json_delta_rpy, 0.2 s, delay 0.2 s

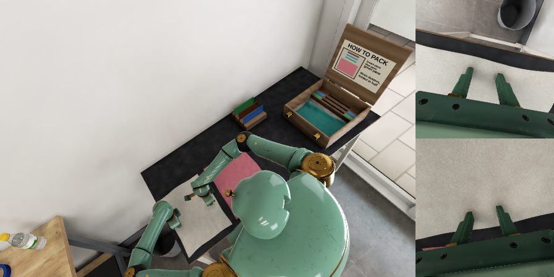R 419 56 16, 1 -1 -100, 98 -19 1, 44. L 459 249 15, -1 0 -100, 98 -19 -1, 44. Base. Camera -9 160 1203, 50 -26 -83, -68 -71 -19

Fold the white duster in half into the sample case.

{"right": {"position": {"x": -0.2, "y": 0.0, "z": -2.8}}, "left": {"position": {"x": -0.1, "y": 0.0, "z": -2.7}, "rotation": {"roll": -0.1, "pitch": 0.1, "yaw": 0.0}}}
